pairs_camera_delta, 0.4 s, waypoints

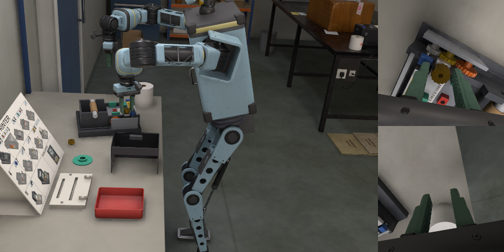R -408 -321 2323, -7 89 44, 0 -44 90, 30. L -281 -76 2045, -7 90 43, -86 17 -49, 36. Base. Camera 959, 7 -90 -44

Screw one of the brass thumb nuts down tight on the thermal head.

R: position x=+0 y=+0 z=+0 | L: position x=+0 y=-1 z=+0 rotation rx=+0.9 ry=-10.8 rz=-5.2 | base forward=+0 left=+0 turn_left=+0.0
